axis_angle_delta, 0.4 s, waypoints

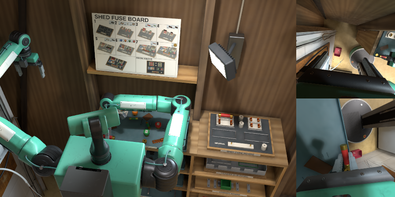R 402 90 33, -31 1 -95, -95 5 31, 19. L 500 478 341, 0 0 -100, 0 -100 0, 110. Base. Camera -673 -312 1387, 71 12 -69, 15 -99 -2

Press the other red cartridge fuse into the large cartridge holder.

right position: 1.0 -3.3 5.7; rotation: 0.19 -0.98 -0.04 1.9; gripper: 0.0
left position: 0.0 0.0 0.0; rotation: 0.61 -0.79 -0.04 0.1
base: 0.0 0.0 0.0
